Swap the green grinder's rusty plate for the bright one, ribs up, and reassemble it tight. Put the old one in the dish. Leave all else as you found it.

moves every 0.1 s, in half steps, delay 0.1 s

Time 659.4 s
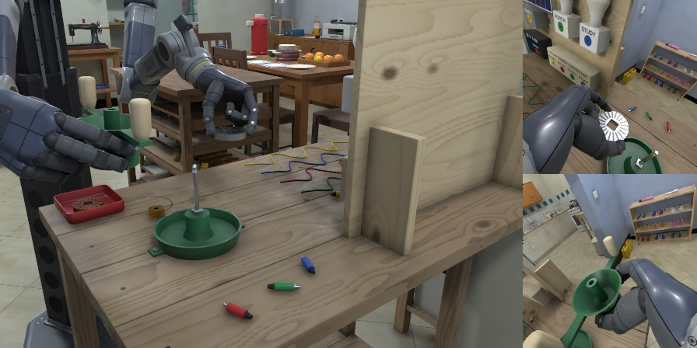C521 R457544375562553557568500426050t514513625i523578626m505577625r490543556l478541551e387543435 L485557440498567426400500503034t515488625i515421625m506455563r489457556l478458551e421554542

L446510432
L456514445497502500500
L465512456
L482506479
L494500497
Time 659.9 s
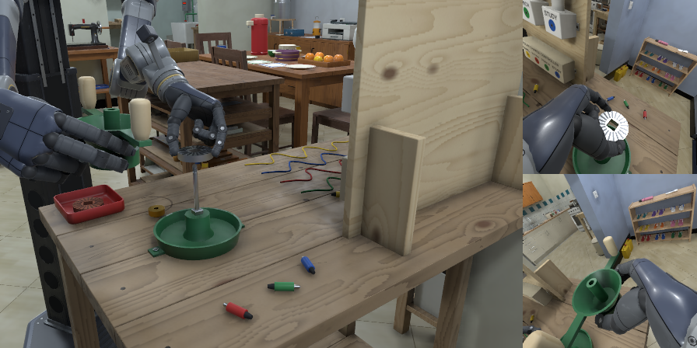C521 R457544375562553557568500426050t514513625i523578626m505577625r490543556l478541551e387543435 L474561426496567426400500505034t515488625i515421625m506455563r489457556l478458551e419549536

L499496504500500500500t503485498
hold
L499500504
L500522503500498500500
L501548504
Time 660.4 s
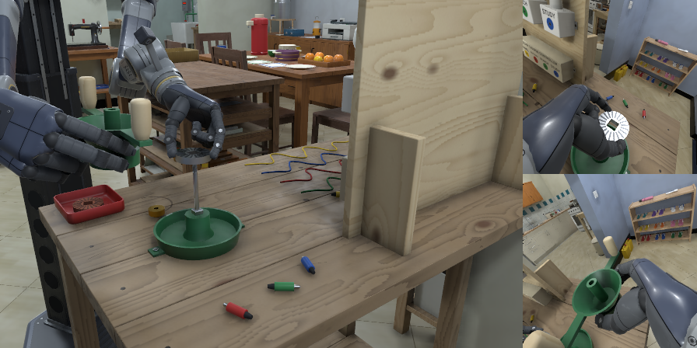C521 R457544375562553557568500426050t514513625i523578626m505577625r490543556l478541551e387543435 L474563425496567426400500505034t517488624i515421625m506455563r489457556l478458551e419550536

L501562504500498500500
L499566504
L497562506
L497552506
L499528504
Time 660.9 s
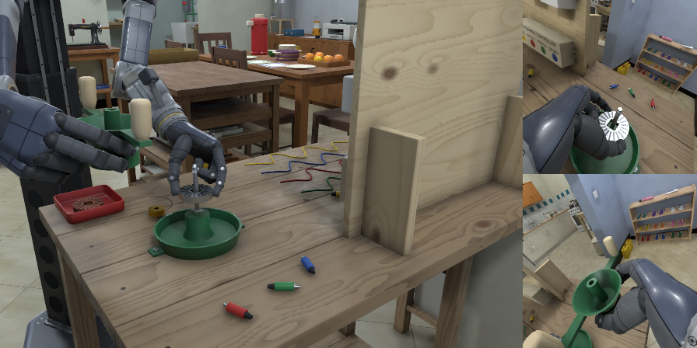C521 R457544375562553557568500426050t514513625i523578626m505577625r490543556l478541551e387543435 L474581425497567426400500504034t517488624i515421625m506455563r489457556l478458551e420552538

hold
Lt500485498
hold
L499496504
hold
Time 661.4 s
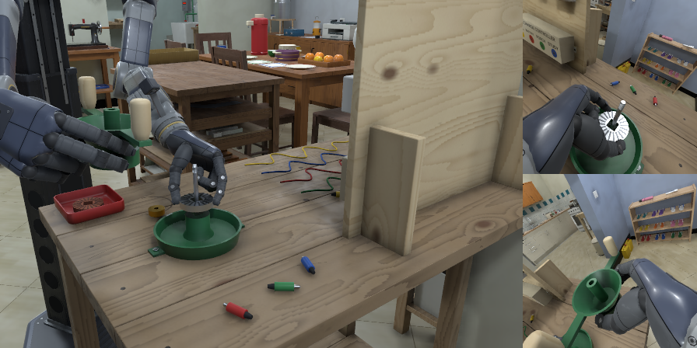C521 R457544375562553557568500426050t514513625i523578626m505577625r490543556l478541551e387543435 L474582425497567426400500504034t516488624i515421625m506455563r489457556l478458551e420552538

L499494504
hold
L499494504
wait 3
L500498503
L500502503
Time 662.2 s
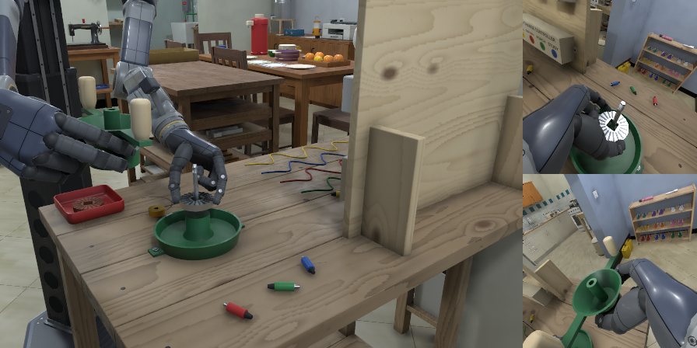C521 R457544375562553557568500426050t514513625i523578626m505577625r490543556l478541551e387543435 L474582425497567426400500504034t516488624i515421625m506455563r489457556l478458551e420552538

L500502503
L499504504
L499506504
L499508504
L499510504
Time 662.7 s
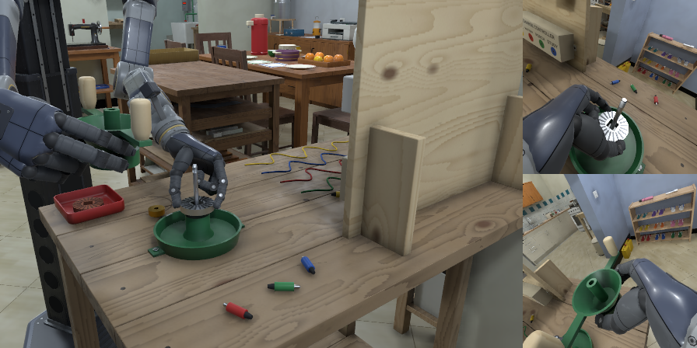C521 R457544375562553557568500426050t514513625i523578626m505577625r490543556l478541551e387543435 L475584425497567426400500504034t516488624i515421625m506455563r489457556l478458551e421552538

L499510504
hold
L499498504
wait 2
L499498504t501492499i501508499
L499496507t500499500i499500500
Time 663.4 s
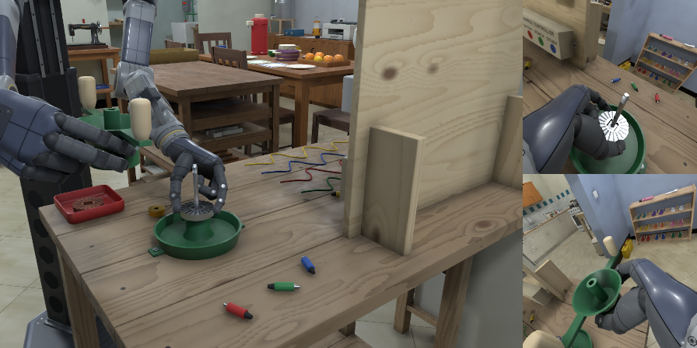C521 R457544375562553557568500426050t514513625i523578626m505577625r490543556l478541551e387543435 L474586425497567426400500504035t516488624i515421625m506455563r489457556l478458551e421552538

L499478527t500501500i500498500
R499494507501502499500 L501458549t500503500i500497500
R503498525501520499500 L504450561t500504500i500496500
R507504547500540500500 L508450562499498499500t500509500i500490500m500501505r500502504l501502502
R510508561500554500500 L524458566497494500500m500502507r500501504l501503503
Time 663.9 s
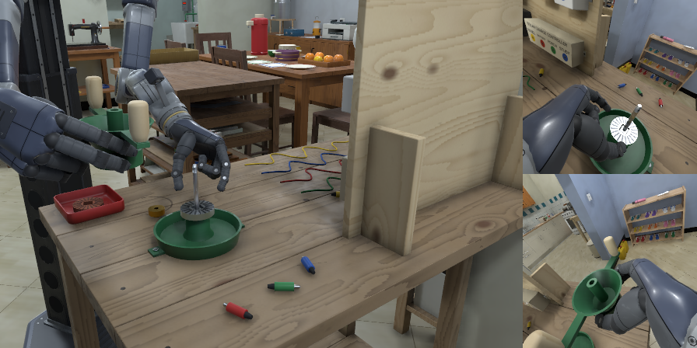C521 R458545379570553548556501417050t515513625i523578626m505577625r490543556l478541551e387551444 L476576437498567426400500503043t515493624i515414626m506456564r490458557l478459552e419557547

R514506568500564497500 L538468569497492500500m500501507r500502507l500502505
R514504571500564497500 L547476569497490500500m500500506
R514502565500558497500 L548482562497488500500r500500503l501500502
R513502558499554496500 L549488555497488500500m500500503r500500502l501500502
R513502555499552496500 L549490552497488500500r500500502
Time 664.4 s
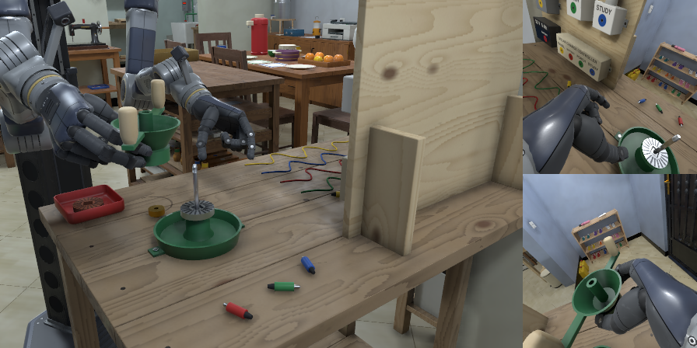C521 R462549394585552502502501400050t515513625i523578626m505577625r490543556l478541551e382565476 L488570454505565424400500493050t516498624i515409626m506457573r490459564l479461557e420561556

R511502554500550497500 L549490552497488500500l500500502
R513502552500548497500 L547490552499488499500r500500501
R514502551499548496500 L547490552499488499500r500500501l500500501e499502507
R517506557499554499500 L552490555497488500500
R520508565499564499500 L561488564496486499500
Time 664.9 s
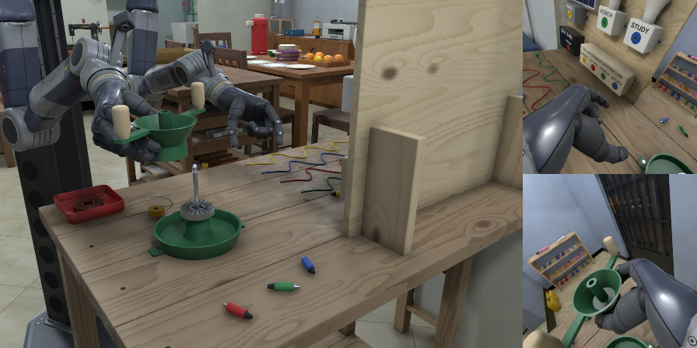C521 R466552407578551463456501410050t515513625i523578626m505577625r490543556l478541551e379566484 L502568467514563424402500482050t515498624i515409626m506457574r490460566l478461559e421562559

R524506572497566497500 L571486576496484499500
R524506575497548497500 L575486581496482499500
R520510571499528499500 L575484581496482499500
R511516554 L561486569496484499500
R506522534500504500500 L542488548497488497500
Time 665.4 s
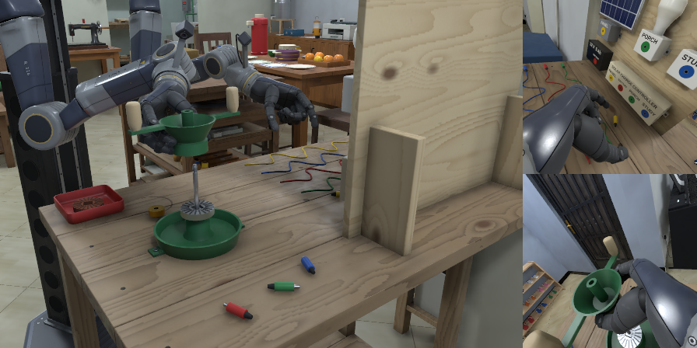C521 R472556424560549436427500432050t515513625i523578626m505577625r490543556l478541551e391564481 L523564488526560425406500467050t515498624i515409626m506457574r490460566l478461559e424563561

R500526514 L520494525
R499526504t504531493i499484496m501486495 L504498507500498500500
R497524500
R496526501
R497538503
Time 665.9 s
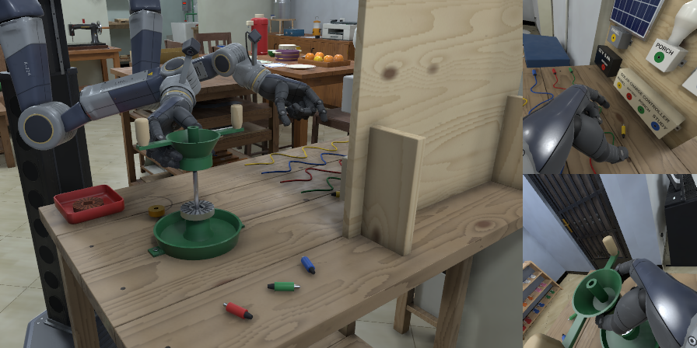C521 R472564426559549436427500432049t514513625i524577625m506577625r490543556l478541551e389565482 L526564490528560425407500464050t515498624i515409626m506457574r490460566l478461559e425563561

R499552504
R497560503
R497558503
R499544504
R497528506t506530493i498484497
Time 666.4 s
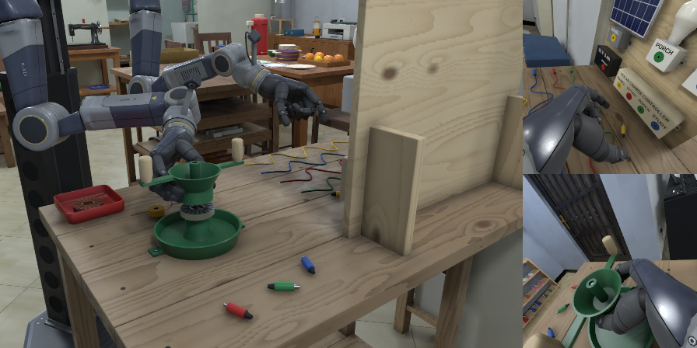C521 R472580426559549436426500432049t514513625i524577625m507577625r490543556l478541551e386565483 L526564490528560425407500464050t515498624i515409626m506457574r490460566l478461559e425563560

hold
R497500503
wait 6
R499498504t503522497i499489499m500490498
Rt501506500i500497500m500497500
Rt500499500i500501500m500501500
R494496506t500498500i500502500m500502500
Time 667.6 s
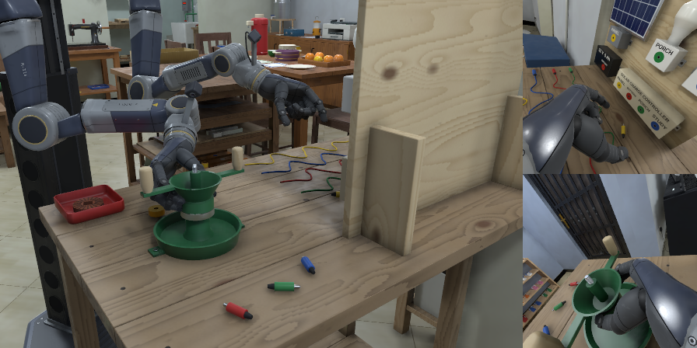C521 R472581426559549436427500432052t515512625i524579625m507578625r490543556l478541551e386565483 L526564490528560425407500464050t515498624i515409626m506457574r490460566l478461559e425563560

R480482523t500497500i500503500m500503500
R462468541t500496500i500504500m500504500
R449462554503498503500t500491500i500511500m500510500r500500503l500499504 L496498501
R446464557508494508500t500493500i500511500r500499504l500499503
R450480547524486527500t500497500i500505500r500496505l501497504
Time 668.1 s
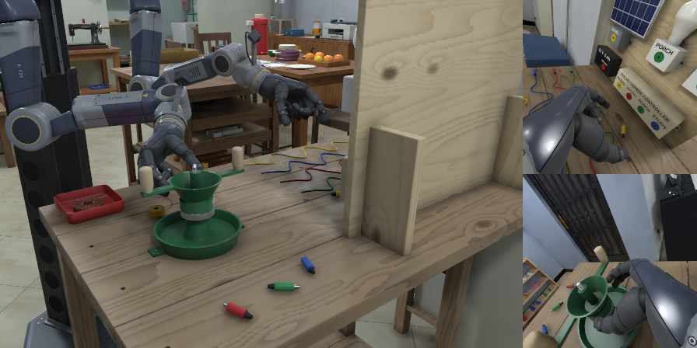C521 R464575435559551438428501431069t515504625i524589626m507587625r490543558l478541553e377566486 L525564490528560425407500464050t515498624i515409626m506457574r490460566l478461559e425563561

R459500535540476545500i500499500r500498505l501498503
R470514524545472557500r500499505l501499503
R480522517545470562500
R486526514544468566500r500500502l500500502
R486528514538470564500
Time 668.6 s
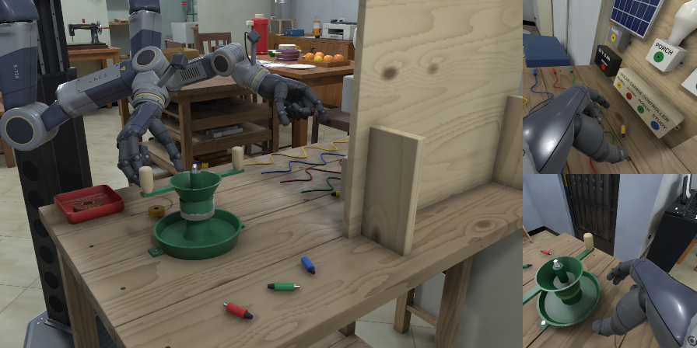C521 R454579444535591477446500416072t514503625i524590626m507590625r490540565l479539558e382566484 L525564490528560425407500464050t515498624i515409626m506457574r490460566l478461559e425563560

R489520511527476550500
R492512508517484537500e535496507
R493510507511488525500e528498525
R496506507506494514500e516498521
hold
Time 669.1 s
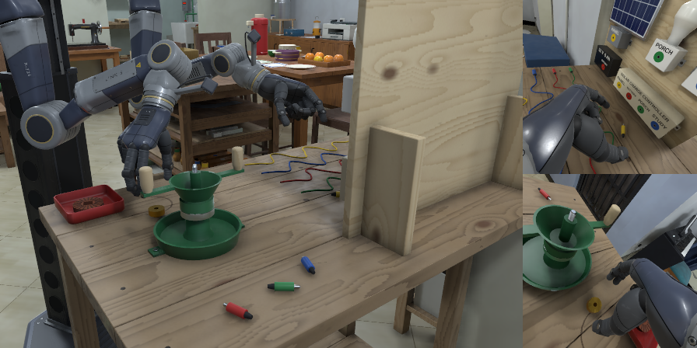C521 R451584448501600500462500407072t514503625i524590626m507590625r490540566l479538559e391565486 L525564490528560425407500464050t515498624i515409626m506457574r490460566l478461559e425563560

hold
hold
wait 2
R497500500
R499500499
hold
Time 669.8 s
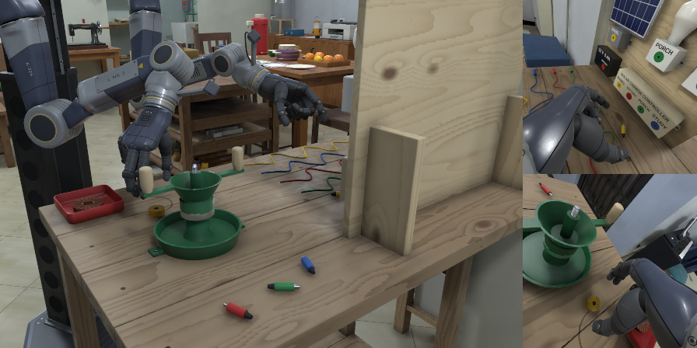C521 R451584448500600500462500408072t514503625i524590626m507590625r490540566l479538559e391565486 L525564490528560425407500464050t515498624i515409626m506457574r490460566l478461559e425563561

hold
R499500501
Ri500499500m500498500
R497522503t501508500i500491500m500490500
R497552503500498500500t501510500i500489500m500488500
R496564501t500510500i500490500m500495500
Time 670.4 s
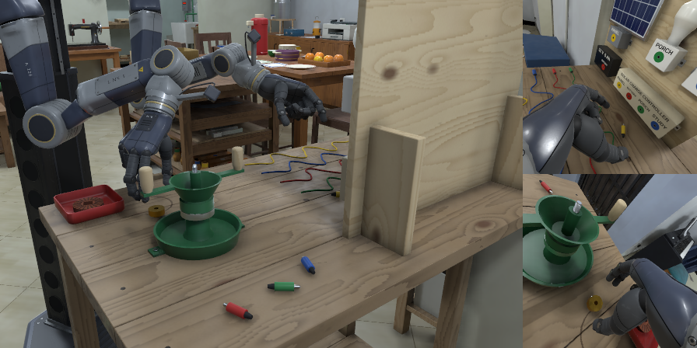C521 R451590448500600500462500407058t515509625i524583626m507581625r490540566l479538559e388565487 L525564490528560425407500464050t515498624i515409626m506457574r490460566l478461559e425563560

R497556500t500503500m500496500
R499534501t500503500
R499512501t500503500
Rt500501500i500499500
R499500501t500508499i500495499m500496499r500500499l500501499
Rt501514498i500491499m499493499r500500497l501501497
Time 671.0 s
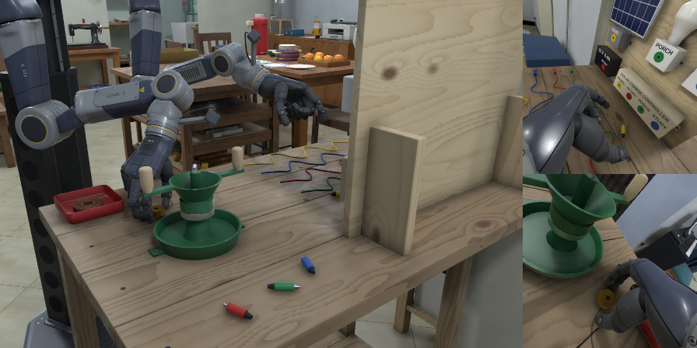C521 R450598448500600500463500407048t515514625i523577626m507577625r490540566l478539559e386566487 L525564490528560425407500464050t515498624i515409626m506457574r490460566l478461559e425563560

Rt500510498i500493499
Rt500508498i500494499m500494499r500500497l501501497
Rt500506499i500495499m500495499r500500497
Rm500496500r500500497l500500498
Rt501505500i499495500m500497500r500500497l500500498
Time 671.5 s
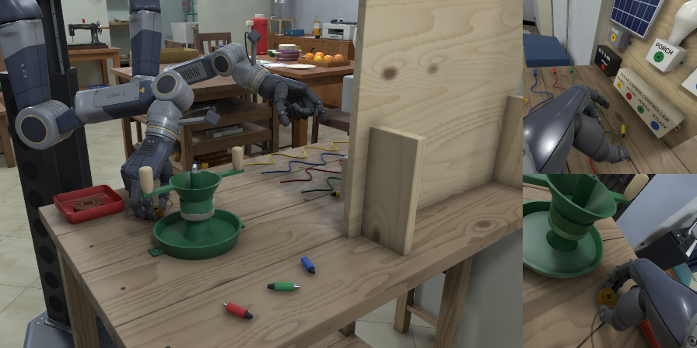C521 R450598448500600500463500407026t515527623i524568624m506568624r490540561l479540555e385566487 L525564490528560425407500464050t515498624i515409626m506457574r490460566l478461559e425563560

Rt501506500m500497500l500500498
R501482499501496499500t501507499i499494499m500496499r500501497l500501498
R504456496501488499500
R511424489500468500500t500505499i500495499m500497500l500501499
R521398479500442500500r499501499l500501499
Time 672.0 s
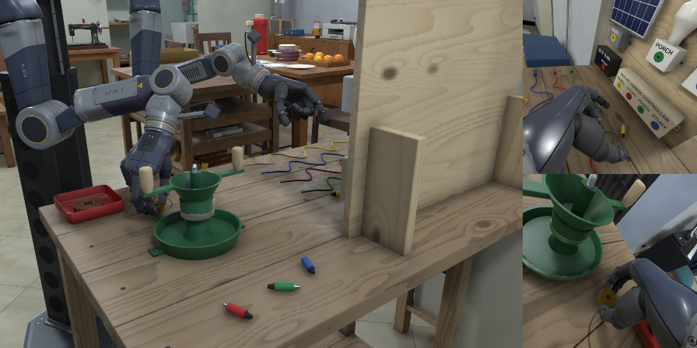C521 R451592447500600501470501405024t515527624i523567625m506566624r490541557l478541552e387565487 L525564490528560425407500464050t515498624i515409626m506457574r490460566l478461559e425563560

R527384473499424499500t500507498i500495499
R530380470499414499500t501509498i499494499m500497499r500502499
R530398470499406501500m500496499
R528422472499400501500
R524450476500394500500t501510498i499493499m500495499
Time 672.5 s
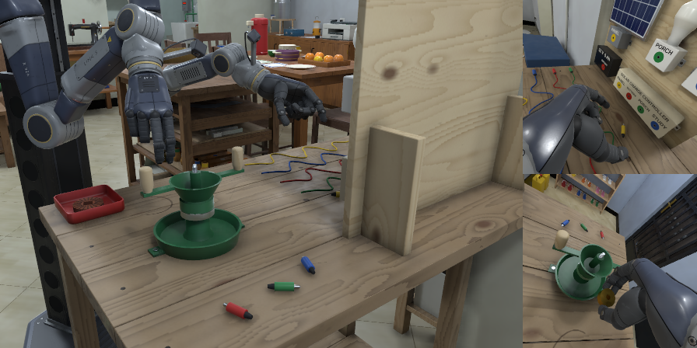C521 R459563439500600501545501411024t515527624i524566625m506565625r490543556l478542551e394563481 L525564490528560425407500464050t515498624i515409626m506457574r490460566l478461559e425563560

R520474477499390499500
R521488479499388499500
R521494479500388500500
R520494480500388500500
R521494482500388500500
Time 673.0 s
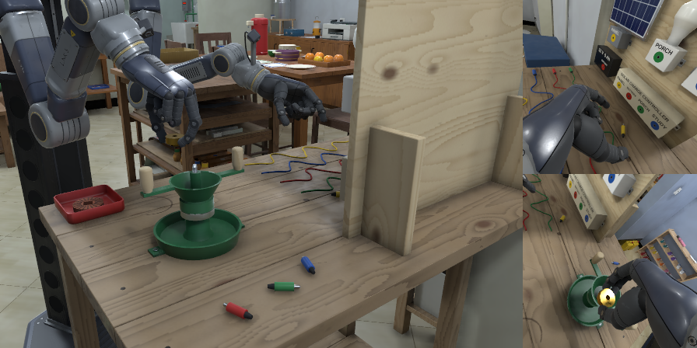C521 R466557432499600500600501493024t515526624i524566626m506565625r490543556l478542551e403558467 L525564490529560425407500464050t515498624i515409626m506457574r490460566l478461559e425563561

R520492483501396499500
R516492484501410499500
R516492487499416499500e526446429
R517492489499414499500e503434409
R514494486500412500500e494416398
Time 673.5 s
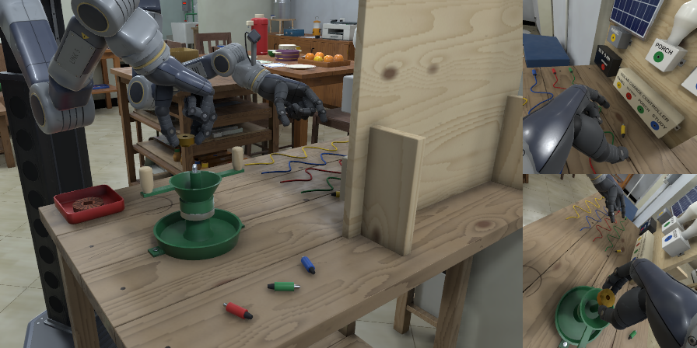C521 R472555428500600500566500575024t515526624i524566626m506565625r490543556l478542551e410543446 L525564490529560425407500464050t515498624i515409626m506457574r490460566l478461559e425563561

R508514486500432500500e493428422
R506538492501458499500e496460462
R501536499501478499500e501484487
R500514503
Rm500496498
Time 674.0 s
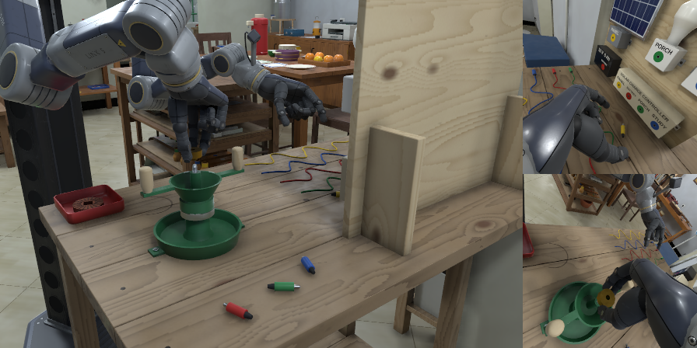C521 R474561425500600501526499597024t515527624i524566626m506565625r490543556l478542551e409532436 L525564490528560425407500464050t515498624i515409626m506457574r490460566l478461559e425563561

Rt501507499i499495499m500497499
hold
hold
hold
R500498506
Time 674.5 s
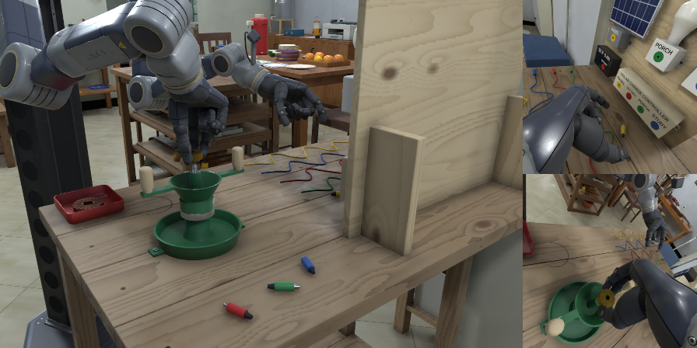C521 R474561425500600500526500596024t515526624i523566626m506565625r490543556l478542551e409532436 L525564490528560425407500464050t515498624i515409626m506457574r490460566l478461559e425563561

hold
hold
hold
R500506503
R501516501
R501520501
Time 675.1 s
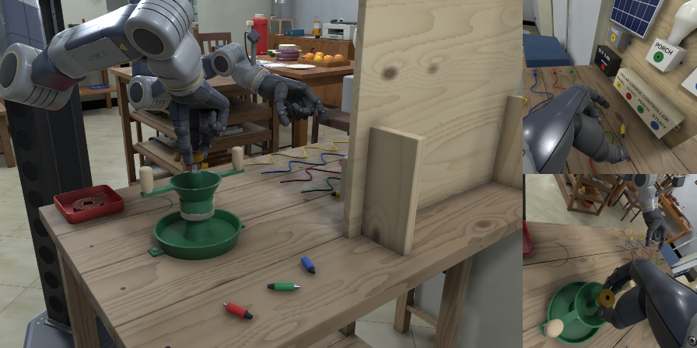C521 R474563425500600500526500596024t515526624i523566626m506565625r490543556l478542551e409533436 L525564490528560425407500464050t515498624i515409626m506457574r490460566l478461559e425563561

R500516503499508501500
R500508503499550501500
R500502503499594499500t501510498
R499502501499614499500t502511497i500495498m500497498
R499502501500620500500t502512497
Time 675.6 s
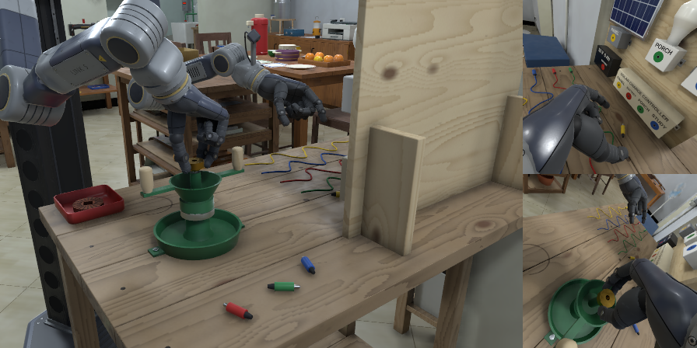C521 R474565424500600499575501567024t515526624i524565626m506564625r490543556l478542551e400546443 L525564490528560425406500465050t515498624i515409626m506457574r490460566l478461559e425563561

R499502501500620500500i499494498
R499500501499620499500t502511498
R499500501499620499500
R499500501500620497500
R497500503499620499500
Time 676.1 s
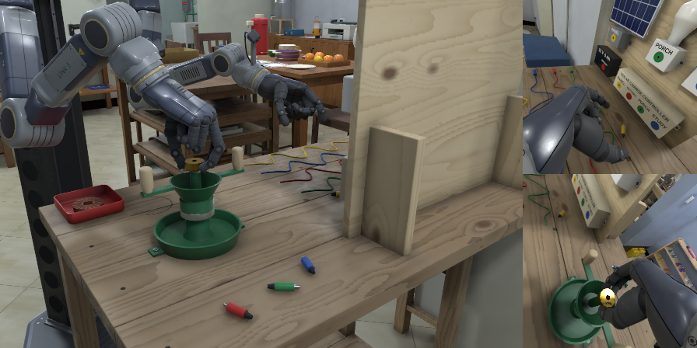C521 R474565424500600500592501462024t515526624i524565625m506564624r490543556l478542551e393558460 L525564490529560425407500464050t515498624i515409626m506457574r490460566l478461559e425563560

R497500503499620499500
R497500503499620499500t503511497e542490509
R497500503499620501500
R499498501499622501500
R497498503497618500500
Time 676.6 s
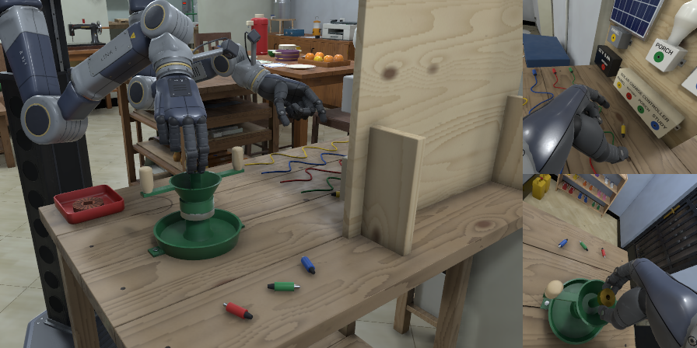C521 R474565424500600501506501400024t515526624i524566625m506565624r490543556l478542551e406555464 L525564490529560425407500464050t515498624i515409626m506457574r490460566l478461559e425563560

R499496501497592500500e571464517
R497496500499566499500e565472548
R497496500499556499500e565474571
R497496500499554501500e566466569
R497496500499558501500e569452561
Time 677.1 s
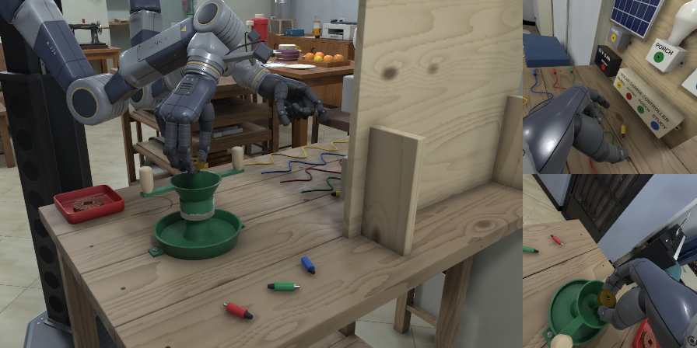C521 R474565425500600500442500418024t515526624i524565625m506564624r490543556l478542551e424547476 L525564491529560425407500464050t515498624i515409626m506457574r490460566l478461559e425563561

R497496500500568500500e575432555
R496498501500574500500e576412542
R497498503499562501500e559418523
R497498503499532501500
hold
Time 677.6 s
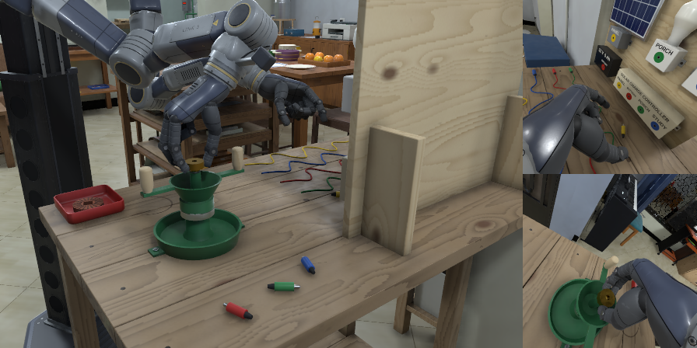C521 R474566425500600500409500459024t515526624i524566625m506564624r490543556l478542551e439530486 L525564490528560425407500464050t515498624i515409626m506457574r490460566l478461559e425563561

hold
R497498500t502509498i499495499m500497500
R499498499t501504500i500498500m500499500e506490503
Rt500499500i500501500m500501500e508486506
R499498499500492500500t500498500i500502500m500502500e504492513
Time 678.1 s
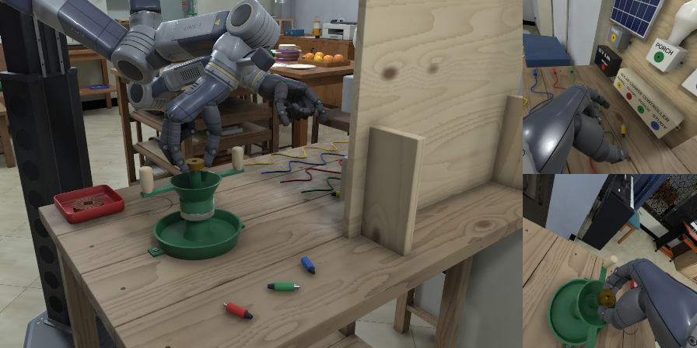C521 R474565425500600500409500459026t515525624i524566626m506565625r490543556l478542551e440529487 L525564491528560425407500464050t515498624i515409626m506457574r490460566l478461559e425563561

R500500500500450500500t500497500i500503500m500503500e487522544
R500500500500406500500t500496500i500504500m500504500
R499498501500386500500i500506500m500507500r500499502l500499501
R497498503500382500500m500506500r500498506l501498505
R499500501500382500500r500499504l500499504
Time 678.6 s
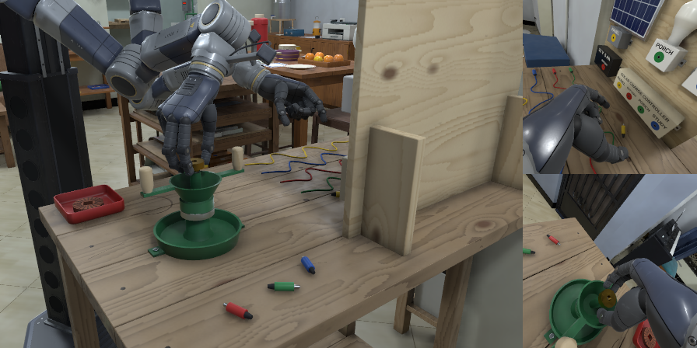C521 R474566425500600501467501406038t515521624i524573626m506573625r490542559l478540553e428544499 L525564491528560425407500465050t515498624i515409626m506457574r490460566l478461559e425563561

R499500501500382500500m500501500r500499502l501498503
R499498501500382500500r500500502l501498503 L500500500
R499498501500382500500
R499500501500382500500r500500502l500500502
R497500500500382500500r500500502
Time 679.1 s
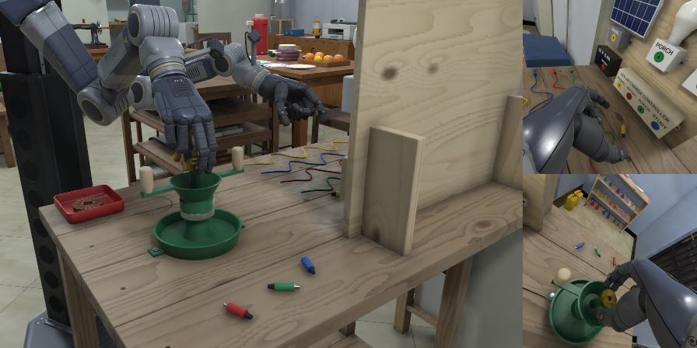C521 R474566425499600500570501429039t515520624i524574626m506574625r490541563l479538558e415555494 L525564490528560425407500465050t515498624i515409626m506457574r490460566l478461559e425563560

R497500500501380499500l500500501
R499500501501380499500r500500502l500500501
R499498501503382500500
R497498500503386500500l500501501e537456418
R496498501501412499500r500499501
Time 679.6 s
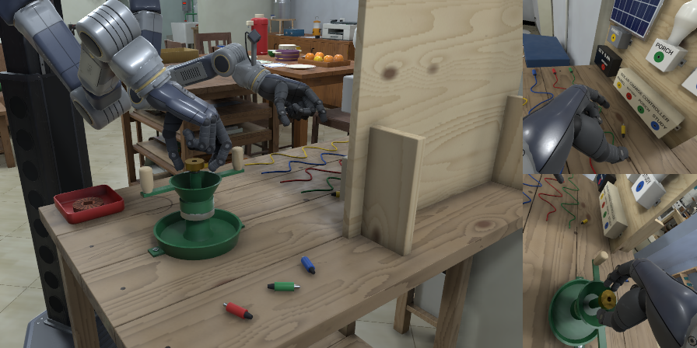C521 R474566425500600500595500530039t515520624i524574626m506574625r490541565l479539559e422549474 L526564490528560425407500464050t515498624i515409626m506457574r490460566l478461559e425563560

R496496501501440499500
R496496501501452501500
R497498503500456500500
R500498503500456500500e496484459
R501498501500456500500e472494435
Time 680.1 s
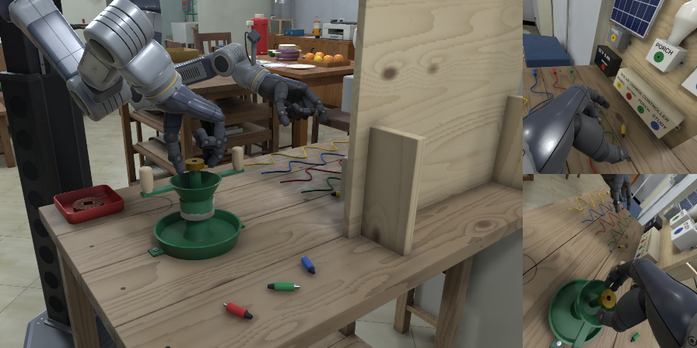C521 R474565425500600500569500572039t515520624i524574626m506574625r490540566l478539560e424543463 L525564490528560425407500465050t515498624i515409626m506457574r490460566l478461559e425563561

R499498501500456500500e456494422
R494500503500456500500e459484425
R496500501500454500500e472472432
R497500503500454500500e482464439
R497500503501468501500e492470458
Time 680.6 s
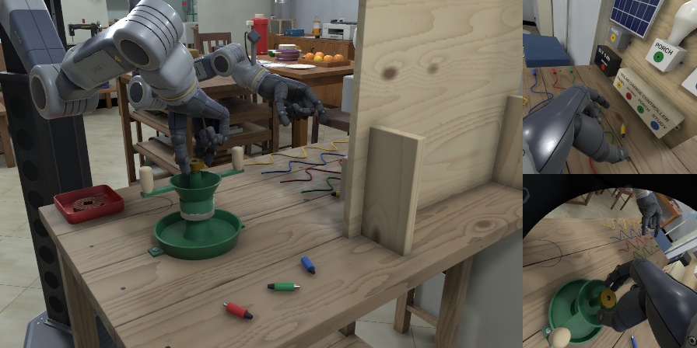C521 R474566425500600499532501595039t515520624i524574626m506574625r490540566l478539560e414538444 L525564490528560425407500464050t515498624i515409626m506457574r490460566l478461559e425563561

R499498501500486500500
hold
hold
Ri500498500
Rt500509500i500490500m500491500
Rt500512500i500487500m500488500
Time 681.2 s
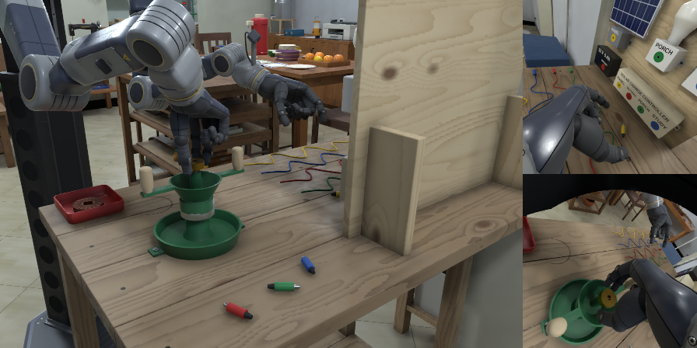C521 R474565425500600500526500597038t515520624i524572626m506574625r490540566l478539560e414536442 L525564490529560425407500465050t515498624i515409626m506457574r490460566l478461559e425563560

Rt500511500i500493499m500489500
Rt500500499m500499500
R497500503501502501500t501506498i499495498m500499498r500500499l500500499
R497500503503510500500t501512496i499492498m500496497r500500497l501500497
R500500503500550500500t502516496i499491498m500494498
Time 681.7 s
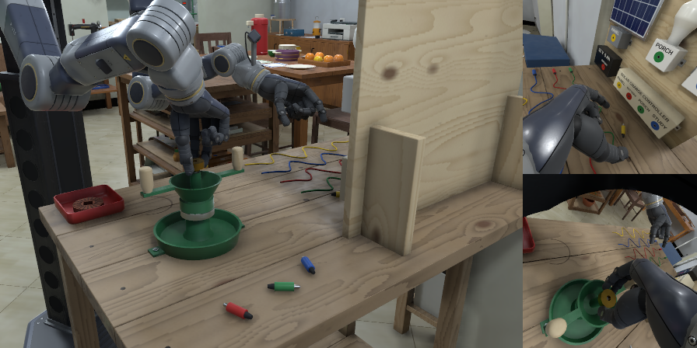C521 R474566425500600500528500596025t515526624i524565625m506566625r491540565l478539559e414537442 L525564490528560425407500464050t515498624i515409626m506457574r490460566l478461559e425563560

R500498503497592500500r500500497l501501497
R499498504499614499500r500500497
R499500504500618500500l500500498
R500500503500618500500r500500497l500500498
R500500503500618500500
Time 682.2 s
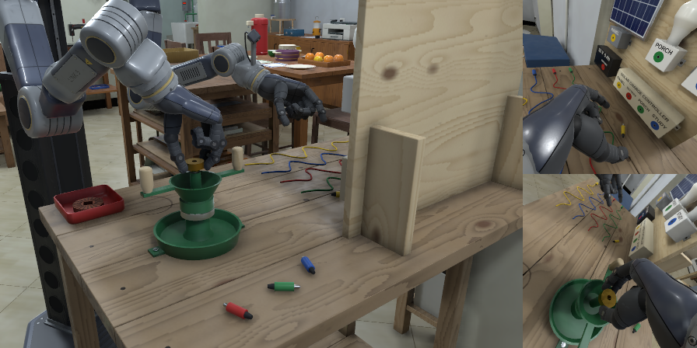C521 R474566425499600500593500537023t514527624i525565626m506565625r491540561l479540555e402555458 L525564490528560425407500465050t515498624i515409626m506457574r490460566l478461559e425563560

R499498504500618500500i498492498r499500497l500501498
R500498503499618501500
R500500503499618501500
R500500503499618501500t505514497r500501499l500501498
R500498503499620501500
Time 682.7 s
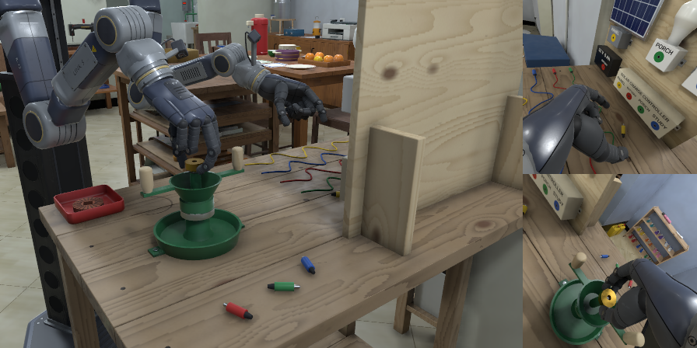C521 R474566425500600501574501433023t514527624i524565626m506566625r490540558l478541552e400560471 L525564490529560425407500464050t515498624i515409626m506457574r490460566l478461559e425563560

R500498503499620501500
R500498503499618501500t503514496i498491497r500502499
R500498503499616501500
R500498503499598501500
R499496501500578503500
